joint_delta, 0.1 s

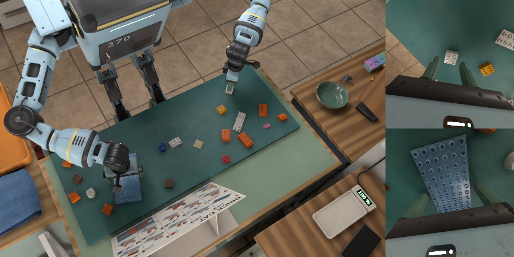R joints 92 44 -83 91 -104 83 -113, 524 -255 829, -1 1 -100, -33 -94 -1, 110. L joints 92 71 -86 126 -105 82 -79, 375 321 864, 0 1 -100, 70 -71 -1, 49. Torso joints 438. Base. Camera 981 -294 2019, -38 27 -88, 51 86 4

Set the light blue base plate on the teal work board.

R496499498498497496500500 B500500500
